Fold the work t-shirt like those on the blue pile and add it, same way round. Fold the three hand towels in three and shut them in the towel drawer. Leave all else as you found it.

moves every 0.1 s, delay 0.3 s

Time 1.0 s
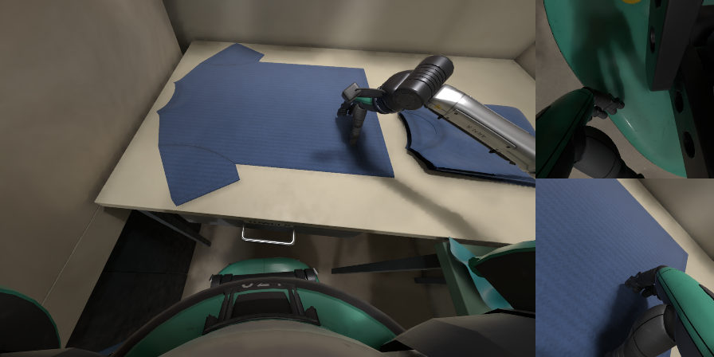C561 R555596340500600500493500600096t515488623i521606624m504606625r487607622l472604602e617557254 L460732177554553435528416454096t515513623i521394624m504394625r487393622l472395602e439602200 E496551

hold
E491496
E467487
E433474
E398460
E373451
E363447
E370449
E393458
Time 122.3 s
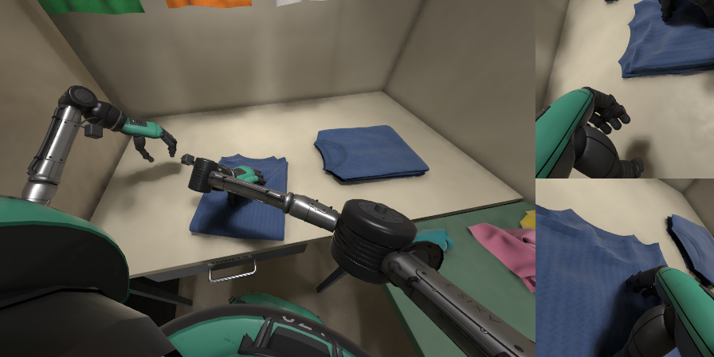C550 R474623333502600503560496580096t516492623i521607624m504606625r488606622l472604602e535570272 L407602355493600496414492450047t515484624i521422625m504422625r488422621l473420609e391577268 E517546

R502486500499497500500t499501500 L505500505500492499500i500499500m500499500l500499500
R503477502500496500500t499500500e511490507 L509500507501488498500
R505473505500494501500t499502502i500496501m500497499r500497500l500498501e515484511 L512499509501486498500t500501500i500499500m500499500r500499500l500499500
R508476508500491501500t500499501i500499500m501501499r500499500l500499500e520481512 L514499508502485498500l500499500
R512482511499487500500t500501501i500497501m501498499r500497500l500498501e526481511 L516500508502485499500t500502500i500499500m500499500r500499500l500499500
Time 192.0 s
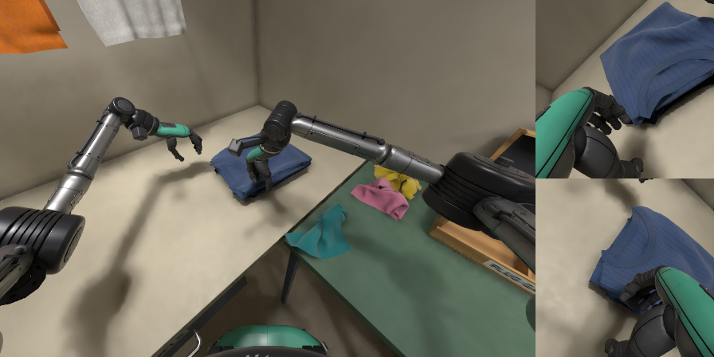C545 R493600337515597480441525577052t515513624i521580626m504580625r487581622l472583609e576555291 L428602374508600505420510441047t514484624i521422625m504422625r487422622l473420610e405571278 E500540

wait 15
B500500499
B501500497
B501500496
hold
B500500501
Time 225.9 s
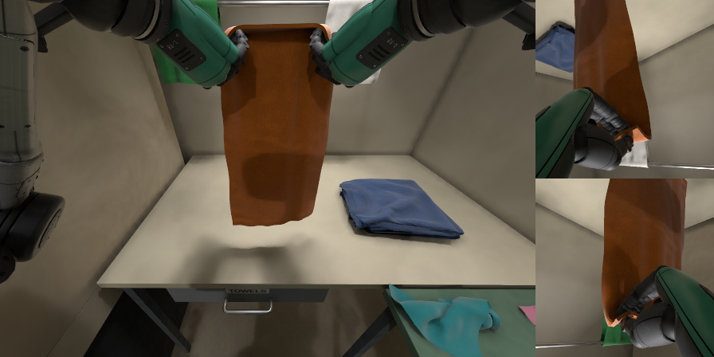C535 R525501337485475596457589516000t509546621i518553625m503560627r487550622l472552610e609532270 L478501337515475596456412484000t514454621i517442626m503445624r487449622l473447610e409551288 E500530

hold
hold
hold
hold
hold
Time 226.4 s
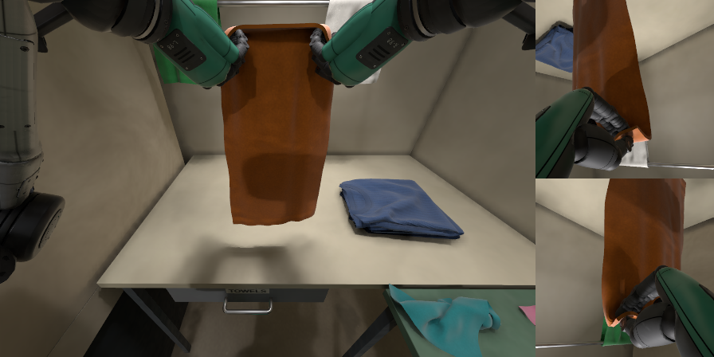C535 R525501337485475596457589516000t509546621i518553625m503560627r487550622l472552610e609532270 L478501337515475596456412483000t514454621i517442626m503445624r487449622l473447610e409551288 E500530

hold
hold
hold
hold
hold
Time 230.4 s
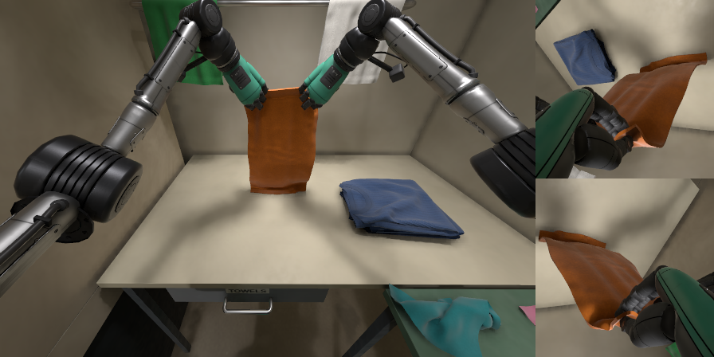C535 R531534388491546588437566459000t508546621i518553625m503559626r487551623l472553610e580532291 L484535387508547588437434541000t514454621i517442626m503445624r487447623l472447610e437541296 E500530

R502522471491503503500l501496499 L498522471490497497500
R502521471491503504500 L498520471491497497500
R502521471491503504500 L497521471491497497500
R502521471490503503500l501497499 L497522471490497497500
R502521471490503503500 L497522472490497497500
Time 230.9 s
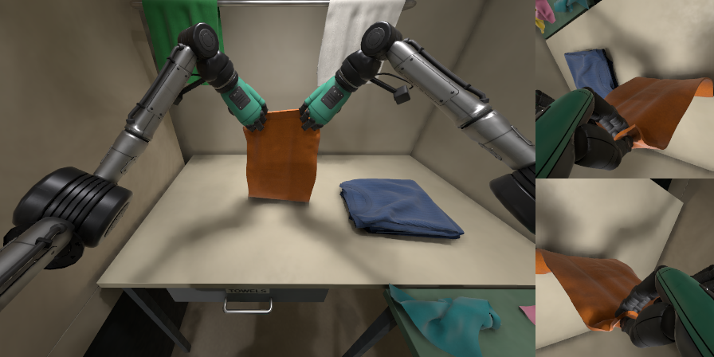C535 R531546374493559580432556453000t508546621i518553625m503559626r487552623l472554610e589540287 L484547374507559580432444547000t514454621i517442626m503445624r487447623l472446610e429552295 E500530

R502522472491503503500 L498522473490497497500
R502522473491503502500e516509487 L498522473491497498500
R503522473491503502500 L498523473491497499500
R502522473491503502500 L498523473491497499500r501508497e484513490
R502523473491503501500 L497523474490496499500l501504499e482510490
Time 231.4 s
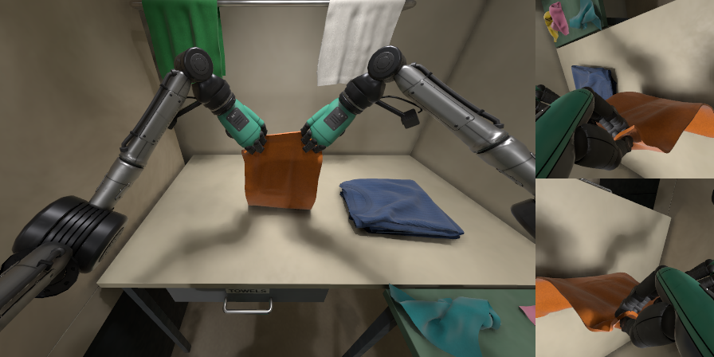C535 R531558359493571571427545448000t508546621i518553625m503559626r487552623l471553610e597547282 L484558359507571570427456552000t514454621i517442626m503445624r487446623l472446610e425563291 E500530

R502524474490504501500 L497524474490496499500
R502525474490504501500r502494497 L497525473490497499500r501506497
R502524473491504502500 L497524473491497499500r501505498l501502499
R503523473491504501500r502493497 L498523474491496498500
R503524474491504501500r501492496 L498523474491496498500
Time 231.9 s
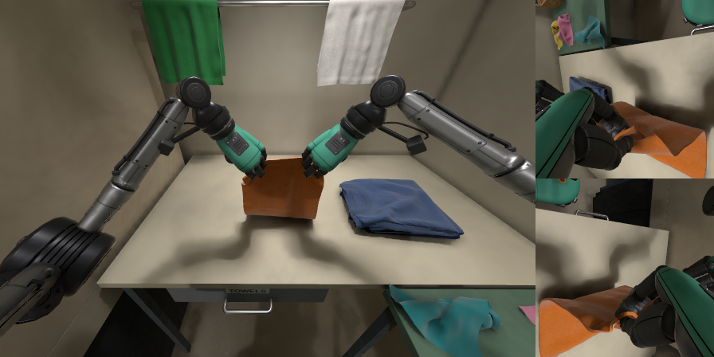C535 R531570345495580559424535445000t508546621i518553625m503559626r486553624l472554610e603551277 L484570345505581559424465554000t514454621i517441626m503445624r487448623l472447610e419570287 E500530

R502524474491503501500 L497524474490496499500
R503524474491503501500 L497524474490496499500r501505497
R503523475491504501500 L497524476491496499500
R503520479492504501500 L497520480493497499500r501506497
R503514485494503501500 L497514485494498500500r502508496
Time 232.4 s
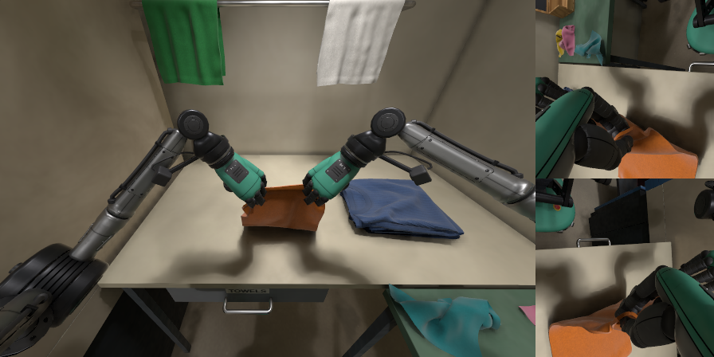C535 R531582332496588547421526444000t508546621i518552625m503559626r487553623l472554610e608556271 L485582331504589546421475556000t514454621i517441626m503445624r487447623l472446610e415579281 E500530

R503507492 L497508491
R503503497
R503501499 Lr501507497
hold
hold
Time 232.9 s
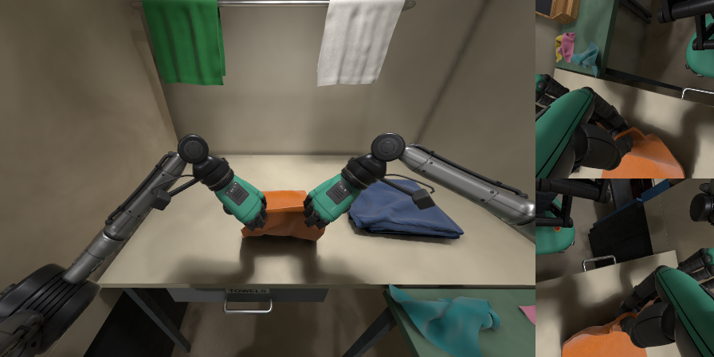C535 R531591322496593537419519444000t508546621i518552625m503559626r486553623l472554611e610558267 L485591322504593536419482556000t514454621i517441626m503445624r487446623l472446610e413584276 E500530

hold
E500502
E496515
E491535
E488549
E489544
hold
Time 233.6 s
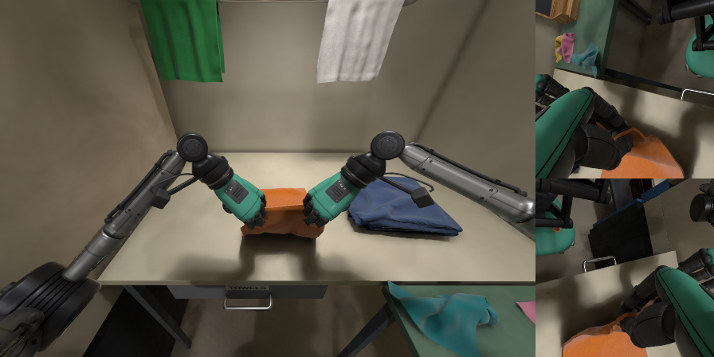C536 R530590322496593536420518444000t508546621i518552625m503559626r486553623l472554611e610558267 L484590322504593536419482555000t514454621i517441626m503445624r487446623l472446610e412584275 E500531

hold
hold
hold
hold
hold
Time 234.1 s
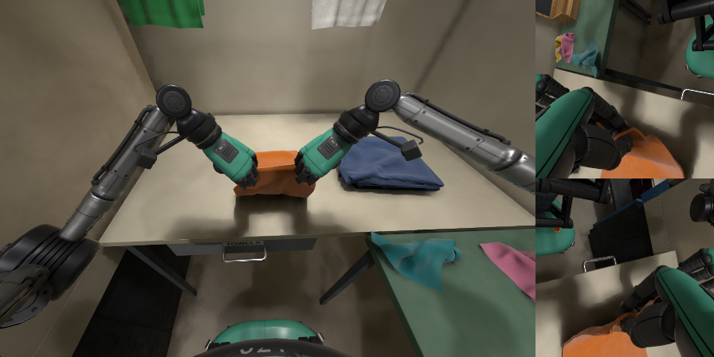C546 R526586325494593536422518440000t508546621i518552625m503559626r486553623l472554611e608553273 L480586322502593536416482552000t514454621i517441626m503445624r487446623l472446610e410579272 E497541

R503502495499501500500 L497502495499498500500
R503505490498501500500 L498505490498499500500
R503508483497501499500e507498492 L498509483497500500500
R503510478496500499500e508498490 L499511478496500501500
R503512476495500499500e508499490 L500512476495500501500e489503489
R502512477495500499500 L500511476495500501500e485498491
R502510480496500499500 L499510480496500500500l500503499e487499491
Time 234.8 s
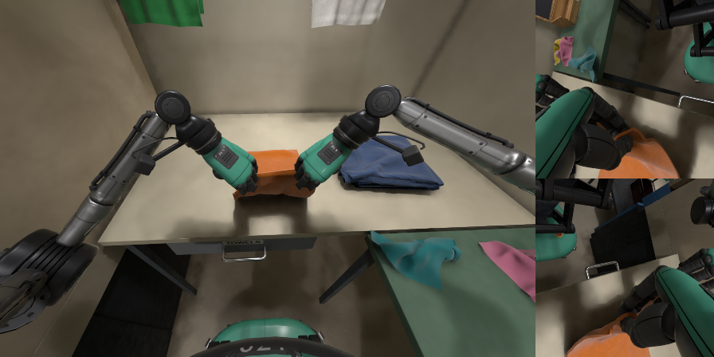C547 R526588320495594533423517439000t508546621i518552625m503559626r486553623l472554610e609553272 L480589317502594533417483553000t514454621i517441626m503445624r487446623l472446610e409581270 E497541

R502507485497500499500 L499507486497500500500
R502504492 L499504492498500500500
hold
hold
hold
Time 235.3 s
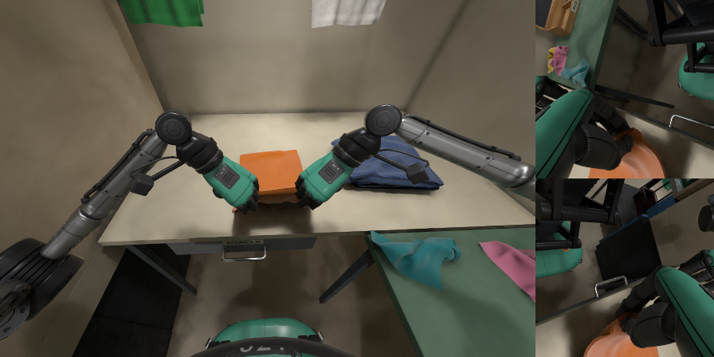C546 R526593310496596527424514437000t508546621i518552625m503559626r487552623l473553610e612553268 L481593308502596527418486555000t514454621i517441626m503445624r487448622l473447609e405581267 E497541

hold
R502500495 L498500497
R502501491 L499501494
R502502487 L499502491
R502502485 L499502488
R502502483 L498502487
R502502483 L499502488
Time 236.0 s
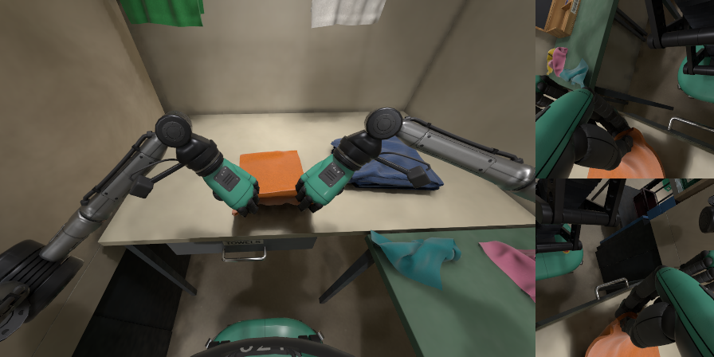C546 R526594309496596527424514437000t508546621i518552625m503559626r487552623l473553610e613553267 L481594307502596527418486555000t514454621i517441626m503445624r487448622l473447609e405582266 E497541

R503502485 L499501490
R502501489 L499501493
R502500494 L498501496
hold
hold
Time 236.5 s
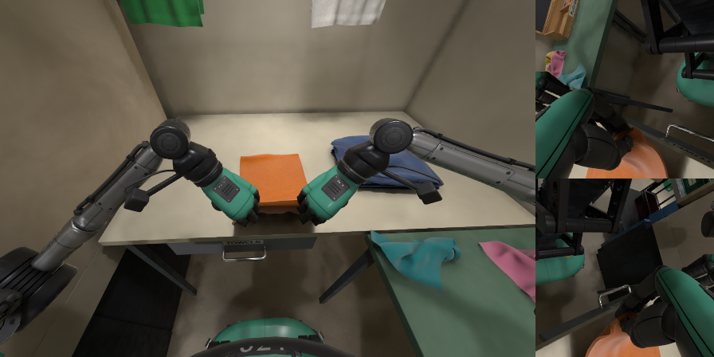C546 R527595301496596527424514437000t508546621i518552625m503559626r487552623l473553610e616553263 L481595301502596527418486555000t514454621i517441626m503445624r487448622l473447609e403583263 E497541

hold
hold
R501500505499500500500 L499500504499499500500
R501500512498500500500 L499500510498500500500
R501501522497500500500 L499501518497500501500
R501502528497500499500 L499502523497500501500
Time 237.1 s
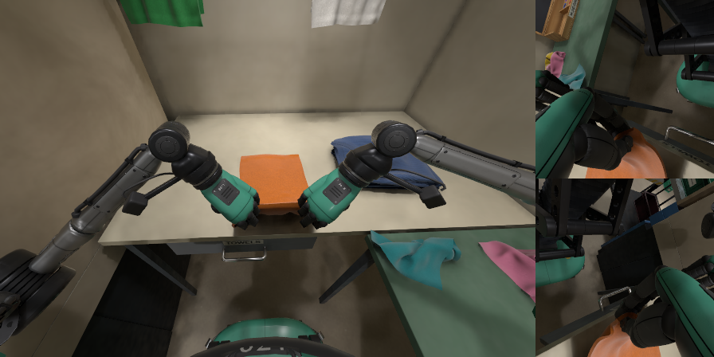C546 R527595300496596527424514437000t508546621i518552625m503559626r487552623l473553610e616552263 L481595300502596527418486555000t514454621i517441626m503445624r487448622l473447609e402583263 E497541

R501503531496500499500 L499503526496500500500
R501504530496500499500 L499503527496500500500
R500504530496500499500 L498504528496501501500
R500505530497499499500 L498505528497501501500
R500507530497499499500e482501518 L497508529497501500500
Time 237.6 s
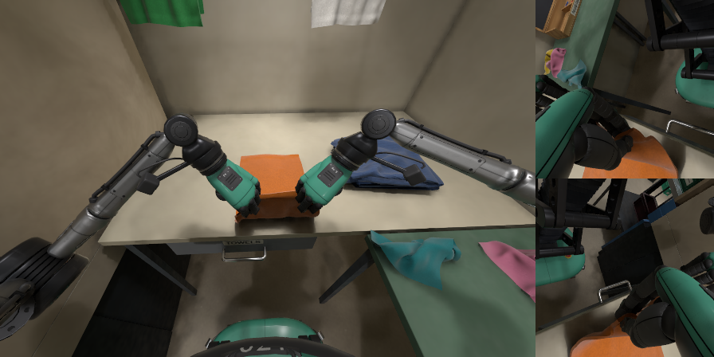C546 R527596311496598522425511435000t508546621i518552625m503559626r487551622l473552610e610555270 L481596309501598522418489556000t514454621i517441626m503445624r487448622l473448609e407582268 E497541

R500509529497499499500 L497509529497500500500
R500511528497500499500 L497511529496500501500
R500513527496500499500 L497512528496501501500
R500514528497500499500 L497514528497501500500
R500514528497499499500 L497514528498501500500
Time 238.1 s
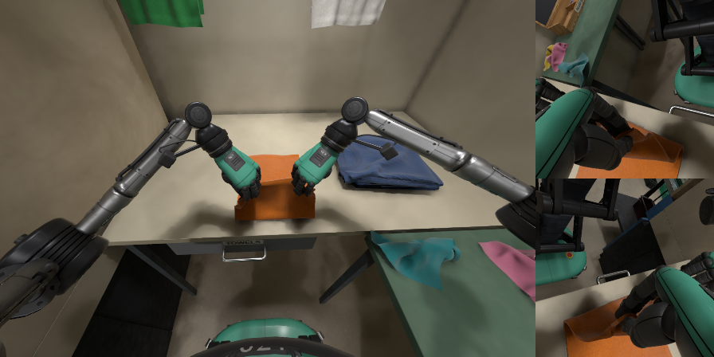C546 R526599326497599515426508433000t508546621i518552625m503559626r487551622l473552610e601558280 L481599323501599515419492559000t514454621i517441626m503445624r488449622l473448609e413578275 E497541

R500516526 L498516526
R500517525499499499500 L498517524499500501500
R500519524 L498519522
R500520523 L498520521500500500500
R500522522500500499500 L498522520500501500500e515489510
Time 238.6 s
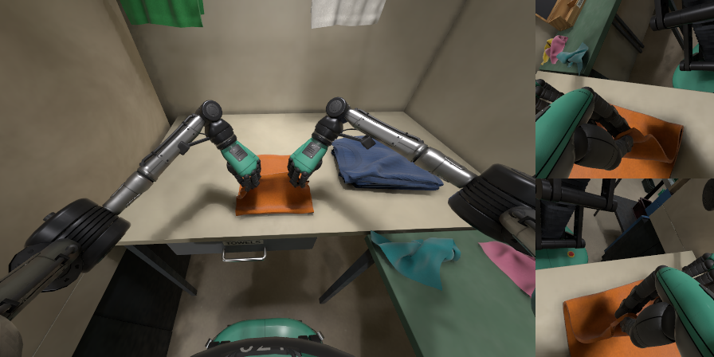C546 R525607340498600508427504431000t508546621i518552625m503559626r487551622l473552610e589560288 L480607337501600509421495561000t514454621i517441626m503445624r488449622l473448609e422574282 E497541

R500521520 L498522519e515486511
R500518516 L498518515
R501513512 L498513510
R501507506 L498507505
L498502501500500501500
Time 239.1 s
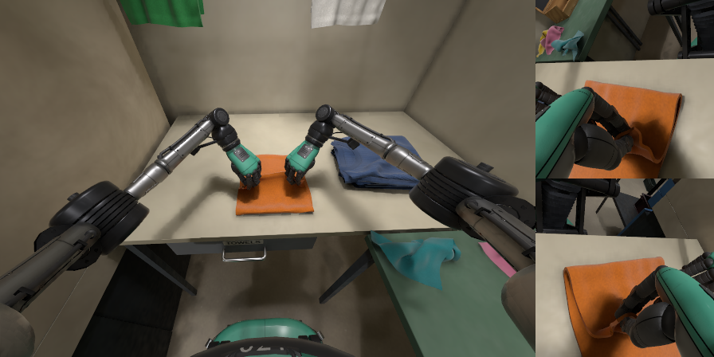C546 R525617351498600507428504430000t508546621i518553625m503559626r487551622l473551610e575561294 L480617348501600507421496562000t514454621i517441626m503445624r488449622l474448609e431569287 E497541

hold
R502500500500500500500 L499500500
hold
hold
hold
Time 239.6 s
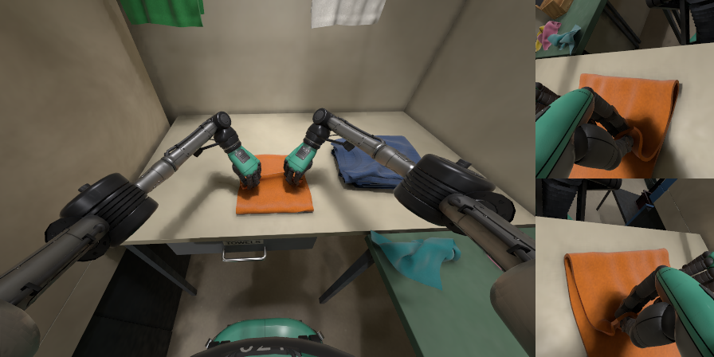C546 R524620354499600507428504430000t508546621i518552625m503559626r487551622l473551610e570561295 L479621350500600507422496562000t514454621i517441626m503445624r488449622l473448609e435567288 E497541

R501499498 L498499498 B501500500
R501499497 L498500496 B503500500
R501500495 L498500494 B505499500
R501501493 L498501493 B507499500
R501501491 L498501491 B509499500
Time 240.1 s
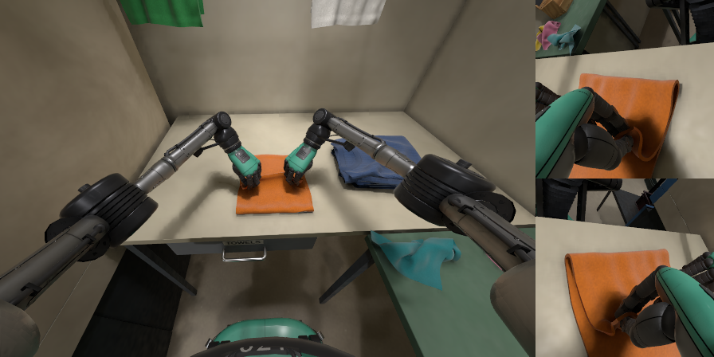C546 R524620354498600507429504430000t508546621i518553625m503559626r487551622l473551610e570561295 L479620350500600507422496562000t514454621i517441626m503445624r488449622l473448609e434567288 E497541

R501500489 L498500489 B511499500
R500500487e516501494 L498500486 B513499500
R501499486 L498500485 B515499500
R501500485 L498500484 B516498500
R500500484 L498500484 B516498500
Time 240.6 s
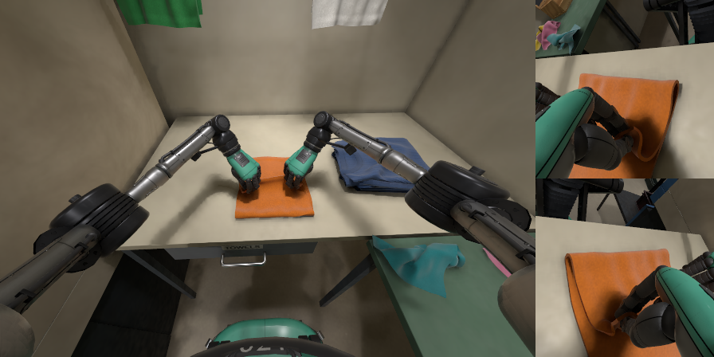C546 R524621350498600507429504430000t508546621i518552625m503559626r487551622l473551610e575562292 L479621346500600507422495562000t514454621i517441626m503445624r488449622l473448609e430570285 E497541

R501500483 L498500483 B516498500
R501499482 L498500482 B516499500
R500500482 L497500483 B517498500
R500500483 L497500483 B516499500
R500500485 L498500484 B516498500
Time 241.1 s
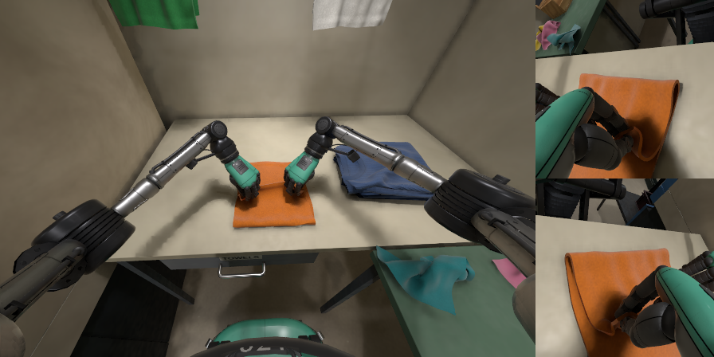C546 R524621342498600507429504430000t508546621i518552625m503559626r487551622l473551610e583564288 L479621338500600507422495562000t514454621i517441626m503445624r488449622l474449609e423575280 E497541

R501500485 L498501485 B514499500
R500499486 L498500486 B513498500
R501500488 L498500487 B511499500
R501500489 L498499489 B510499500
R501500491 L498500492 B508500500
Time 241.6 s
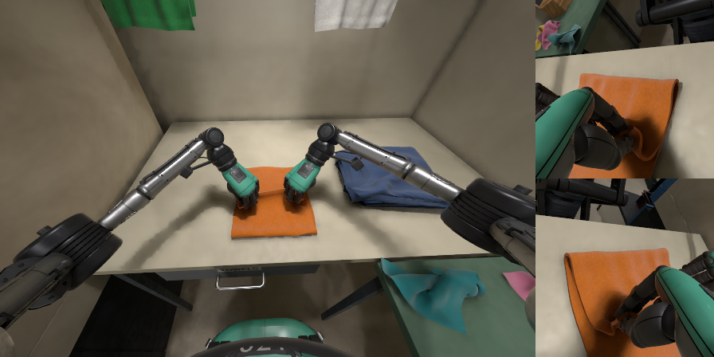C547 R523621334498600507429504430000t508546621i518552625m503559626r487551622l473551610e589565284 L478621330500600507422496562000t514454621i517441626m503445624r488449622l474449609e417579276 E497541

R501499494 L498500494 B506499500
R501499496 L498500496
hold
L499499498
hold
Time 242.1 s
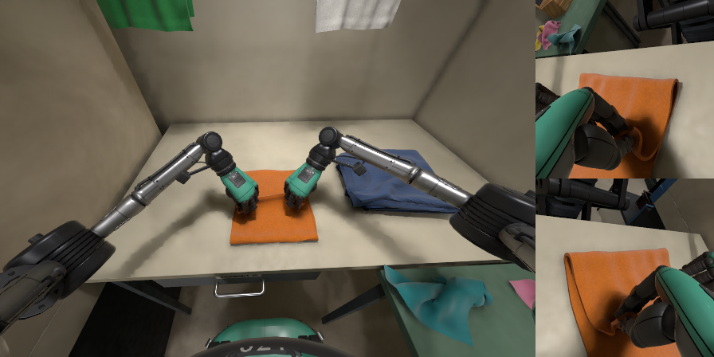C546 R523621330498600507429504430000t508546621i518552625m503559626r487551622l473551610e592566283 L478621326500600507422496562000t514454621i517441626m503445624r488449622l474449609e415581273 E497541

hold
hold
R501500500
hold
hold
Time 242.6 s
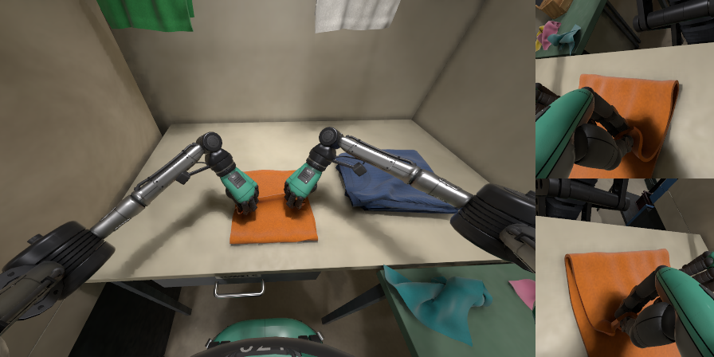C546 R523621330498600507429504430000t508546621i518552625m503559626r487551622l473551610e592566283 L478621326500600507422496562000t514454621i517441626m503445624r488449622l474449609e415581274 E497541

R500502502 L499502503
R500505504 L498505506
R501506504 L497506508
R501506504500500499500 L496506508
R502503503t509517493i502488495m502491496r501498498l499501500 L496503506t504485493i503518493m501504498r500501499l499498500
R503501503t508502499i502497498m501495497r501503499l498505500 L496501503t502499500i503509497m501500501r500496499l499494500
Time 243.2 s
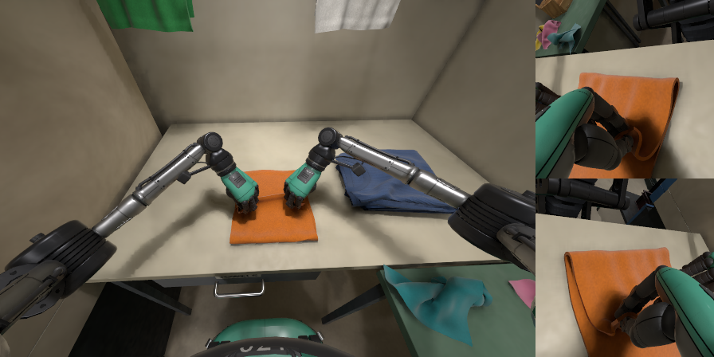C546 R523622330498600507428504430000t508546621i518552625m503559626r487551622l474551610e591566283 L478622327500600507422496562000t514454621i517441626m503445624r488449622l474449609e415581274 E497541

R504500503t507488503i502508500m501502499r501507500l499509500 L496500502t501512503i503499499m500495501r500493499l499491500
R504500503t507490503i501505501m500498499r500505499l498507500 L495500502t499511503i501500499m500497501r500494499
R504499502t507485503i500510501m500504500r500509499l499507499 L496500502t499516502i501493499m500492500r500490500l498489500
R503499502t502494501i500504500m500502500r500505500 L497499502t500506501i501497500m500498500r500496500l500496500
R503499502t500492500i500507500m500507500r500508500l500508500 L497499502t500506500i500494500m500494500r500494500l500494500
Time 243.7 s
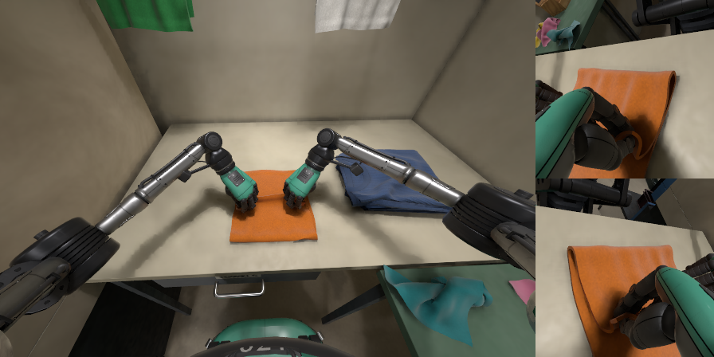C546 R524623332499600507429504430000t510543622i521554625m504559626r488556622l473557610e590567284 L477623330500600507422496562001t515458623i520442626m504443625r487444622l473443609e416580275 E497541

R503499502t499500500i500501500m500501500r500501500l500502500 L497499502t500501500i500498500m500498500r500499500l500499500
R503499503t499495500i500505500m500506500r500505500l500506500 L497500503t500506500i500493500m500493500r500493500l500493500
R503499503t499499500i500501500m500502500r500501500l500501500 L497500503t500501500i500498500m500498500r500498500l500498500
R502499503t500494500i500507500m500507500r500507500l500507500 L497499502t500506500i500494500m500494500r500494500l500494500
R502500502t500499500i500501500m500501500r500501500l500501500 L497499502t500502500i500499500m500498500r500499500l500499500
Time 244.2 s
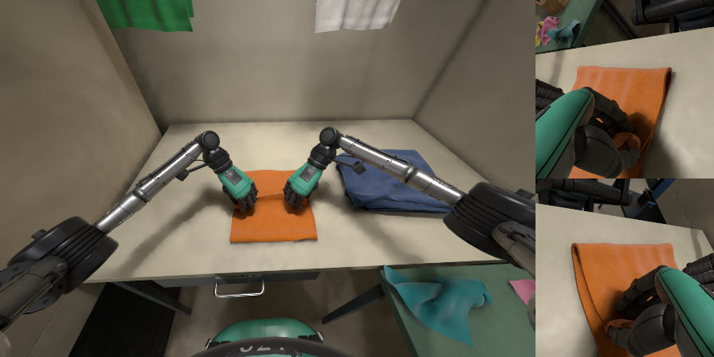C546 R526623333499600507429504430021t516529625i521564626m504564626r487565621l472567609e590566284 L475623331500600507421496562021t515471625i521436625m504436625r487435621l472433609e416580275 E497541

R502500502t500494500i500506500m500506500r500506500l500506500 L497499502t500507500i500493500m500493500r500494500l500494500
R503500503t500491500i500509500m500509500r500508500l500509500 L497500503t500508500i500492500m500492500r500492500l500492500
R502499506l500508500 L497499506
R502498509r500505500 L497499509
R501498510 L498499510
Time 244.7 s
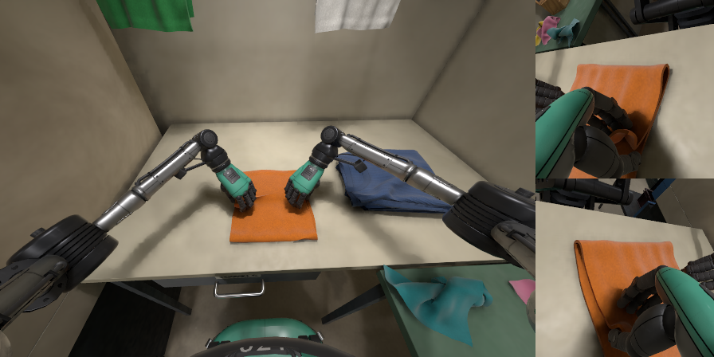C546 R527623335499600507429504430030t515525625i521569626m504569626r487570622l472572609e590566284 L473623332500600507421496562033t515477625i521429625m504429625r487429621l473427609e416579276 E497541

R502499510 L498499510
R501498510 L498498510
R501497510 L498497510
R501491509 L498491509
R500484507 L498483507
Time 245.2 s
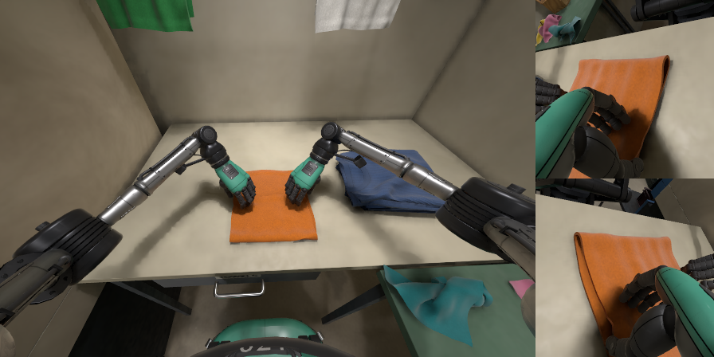C546 R528623339499600507429504430047t515516625i521578626m504578626r487578622l472580609e587565286 L472623336500600507421496562046t514484625i521422625m504422625r487422621l473420609e418577278 E497541

R500474505 L499474504
R500470503 L500470503
R501479501 L500479501
R501491501
R500499500 L500499500
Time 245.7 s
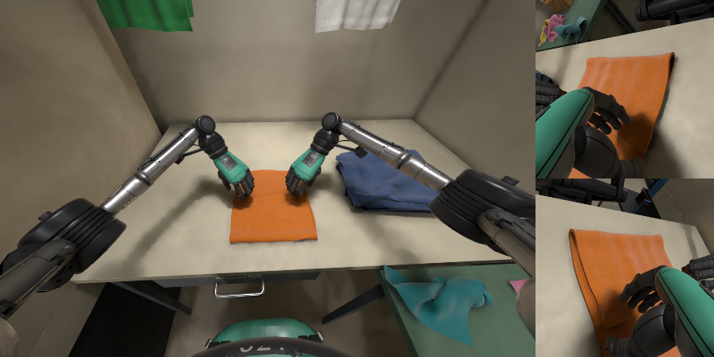C546 R528616343499600507429504430047t515516625i521578626m504578626r487578622l472580609e585563289 L471616340500600507421496562046t514484625i521422625m504422625r487422621l473420609e420574281 E497541

hold
hold
hold
R501498501500504500500 L500498501500496500500
R502497503500509501500 L499496503500492499500
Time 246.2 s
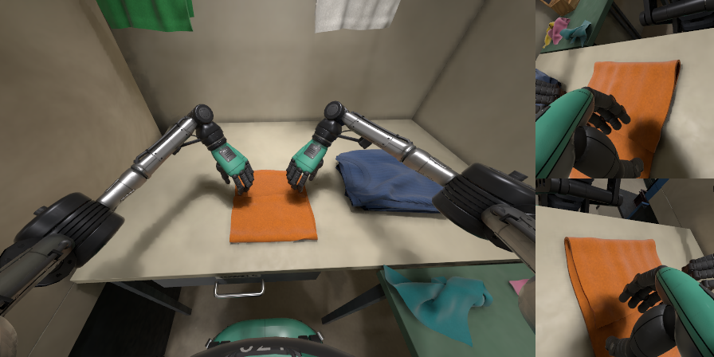C546 R528611344499600507429504430047t515516625i521578626m504578626r487578622l472580609e585561289 L471611341500600507421496562046t514484625i521422625m504422625r487422621l473420609e420572282 E497541

R502495505499514501500e509497496 L498495505499487499500
R502494506499517501500 L499494506499483499500
R502493508499518501500 L499494507499481499500
R502495508499519501500 L499494507499481499500
R502495508499519500500 L499496508499481499500
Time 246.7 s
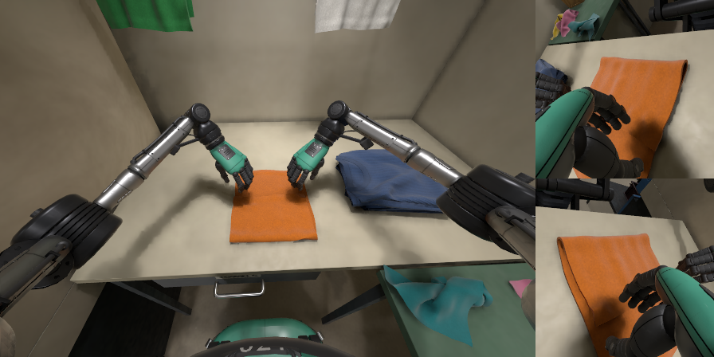C546 R529610345499600506421503439047t515516625i521578626m504578626r487578622l472580609e587561288 L471610342500600506415497553046t514484625i521422625m504422625r487422621l473420609e418572281 E497541

R502496508499519500500 L499496509499481499500
R501497509499519501500 L499497509499481499500
R501498509499519501500 L499497508499481499500
R500498509499519501500 L499498509499481500500e493501496
R500498509499519501500 L500498509499481500500
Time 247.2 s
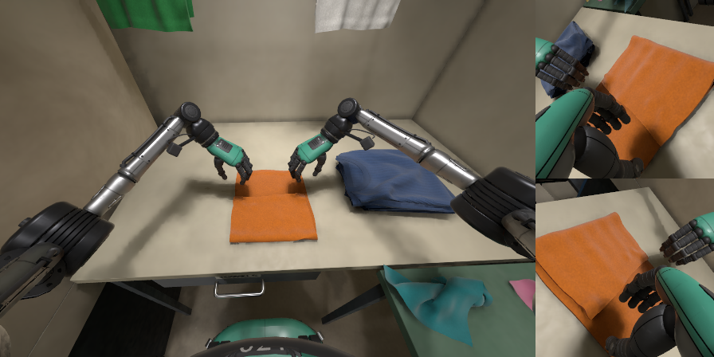C546 R530607349501600504405502468047t515516625i521578626m504578626r487578622l472580609e591560286 L470607346500600504402499522046t514484625i521422625m504422625r487422621l473420609e415574279 E497541

R500499510499519501500 L500499510499481499500
R500499510499518501500e506497497 L500499510499481499500
R500499510499518500500 L499500510499481499500
R500499510499519500500 L499500510499482499500
R498500510500519501500 L499500511500481499500
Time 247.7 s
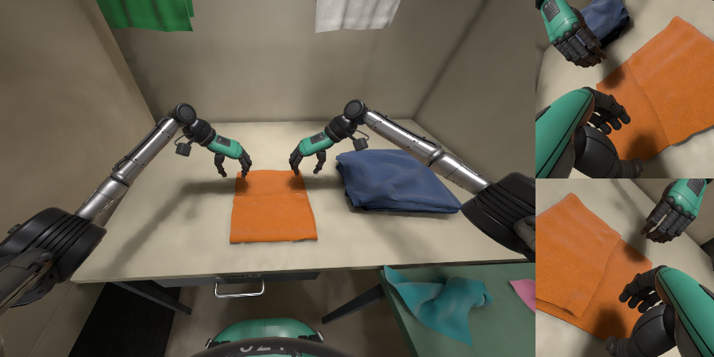C546 R530607354500600501400500502047t515516625i521578626m504578626r487578622l472580609e594561284 L470606351499600502401500488046t514484625i521422625m504422625r487422621l473420609e412575277 E497541

R498500511500519501500 L500500512500481500500
R497501513500519500500 L502501514500481500500
R496503515501519500500 L503502516500481500500
R495505517501519500500 L504504518500481500500
R494506517500519500500 L505506518501481500500
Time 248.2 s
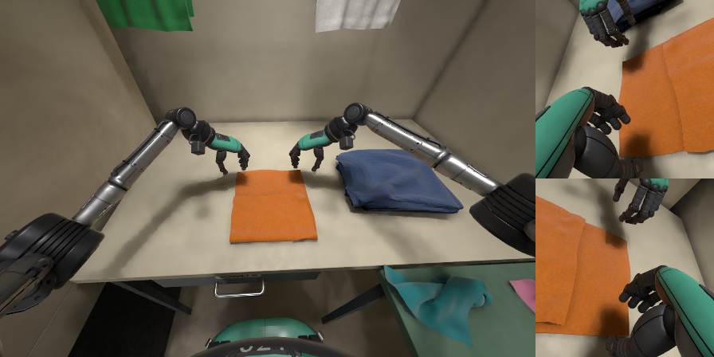C546 R529607360500600500406500535047t515516625i521578626m504578626r487578622l472580609e596560282 L470607357500600500411500455046t514484625i521422625m504422625r487422621l473420609e412577275 E497541

R494506517500519500500 L505507517501481500500
R494508516501519500500 L504508517500481500500
R493509515501519500500e492499506 L505509516500481500500
R494511513501519500500 L505511515501481500500
R495512512501519500500 L504513512501481500500
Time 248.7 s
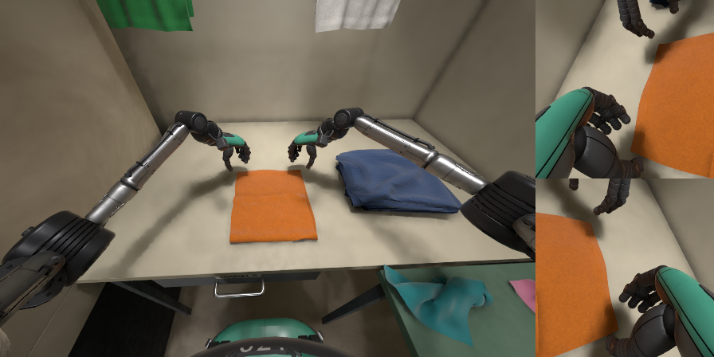C546 R527609368500600499423500564047t515516625i521578626m504578626r487578622l472580609e593560284 L472609365500600500431500428046t514484625i521422625m504422625r487422621l473420609e416577277 E497541

R496515509500519500500 L503515510500481500500
R497519506499518499500 L503519507499482501500
R498523503497516498500 L502523504498484502500
R499525502496511498500 L501525502496489502500
R500523501496507498500 L500523501495494502500
